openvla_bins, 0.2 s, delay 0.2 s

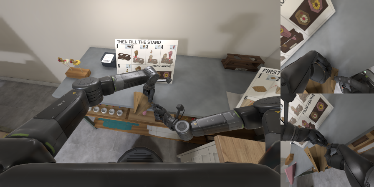R 56 105 634, -93 -10 35, 37 -28 89, 0, tips 32 78 95, 31 110 121, 5 40 64, -10 37 59, -22 38 54. L 68 47 717, -5 93 37, -8 37 -93, 0, tips 14 -36 122, 23 -46 123, 5 -45 122, -10 -41 61, -22 -40 55. Base. Head 0 54. Camera 620, 0 -59 -81

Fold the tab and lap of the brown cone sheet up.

133 139 124 128 128 128 0 128 128 128 127 128 129 128 128 128 128 128 128 128 128 128 128 128 128 128 128 128 0 128 128 128 127 129 128 129 128 128 128 128 128 128 128 128 128 128 128 128 128
